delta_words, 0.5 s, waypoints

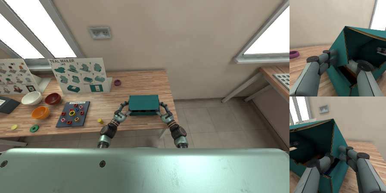R 102 642 336, -48 0 88, 88 0 48, 0, tips 0 -7 146, 12 10 147, -12 10 146. L -116 637 341, 50 -1 86, 86 0 -50, 2, tips 0 11 146, 12 -8 147, -12 -9 147. Base. Head 0 57. Camera 738, 0 84 54, 100 0 0

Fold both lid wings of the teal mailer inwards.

R left 1 away 2 tipaway 0t500506497i500495498m500495499 L left 1 down 4 near 7 cw 1 open 7t500504500i500495500m500496500 B500500500
